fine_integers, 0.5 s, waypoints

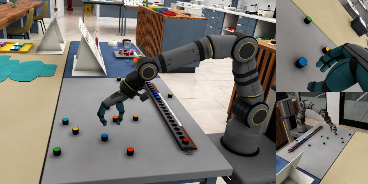R 575 -33 854, -1 0 -100, 99 -16 -1, 30, tips 13 18 105, 20 61 106, 6 60 105. Base. Camera 700 678 1280, -26 -88 -40, -97 25 7
57547,-3256,85374,-23898,-20277,117,3037,1296,1773,10452,1991,6110,10565,576,6030,10527,0,0,0

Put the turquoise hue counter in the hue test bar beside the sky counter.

60239,-673,84321,-23818,-20399,-18,3018,1290,1736,10454,1994,6103,10567,579,6023,10531,-4,-3,0
